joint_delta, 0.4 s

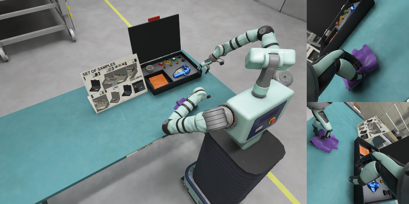R joints 117 52 -135 95 -8 22 108, 521 -136 147, -6 4 -100, 51 86 1, 30, tips 12 18 104, 17 61 105, 4 60 105. L joints 40 32 -56 121 62 -120 110, 384 65 31, -14 1 -99, -99 7 14, 16, tips 13 -25 104, 18 -53 105, 3 -53 105. Torso joints 285. Base. Camera -321 802 1180, 57 -34 -75, -52 -85 0

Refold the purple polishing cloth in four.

R491498512507502487494495t501503500i500498500m500499500 L507502512518534465520509t500504500i500495500m500496500 B500500500
